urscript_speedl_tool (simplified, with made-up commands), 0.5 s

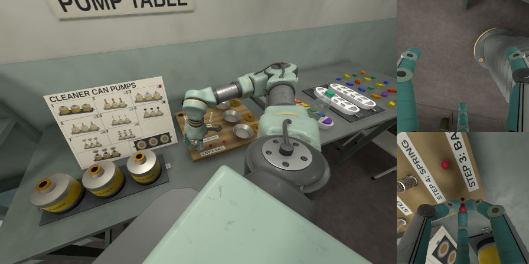R -8 530 391, 0 100 0, -53 0 -85, 11, tips 0 -13 146, 11 6 147, -12 7 147. L -458 378 -196, 0 100 0, 35 0 94, 142, tips 0 82 147, 71 -41 147, -71 -41 147. Base. Head -50 48. Camera 566, 0 74 67, 100 0 0

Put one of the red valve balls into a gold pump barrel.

right: speedl(in_tool([-0.094, 0.133, -0.141, 0.00, 0.00, 0.00]), a=5)
right: rq_move(255)
right: set_thumb([0.000, 0.000, 0.000])
right: set_index([0.000, 0.000, 0.000])
right: set_middle([0.000, 0.000, 0.000])
left: speedl(in_tool([0.000, 0.000, 0.000, 0.00, 0.00, 0.00]), a=5)
left: rq_move(0)
left: set_thumb([0.000, 0.000, 0.000])
left: set_index([0.000, 0.000, 0.000])
left: set_middle([0.000, 0.000, 0.000])
set_base([0.000, 0.000, 0.000])
set_head([0.00, 0.00])
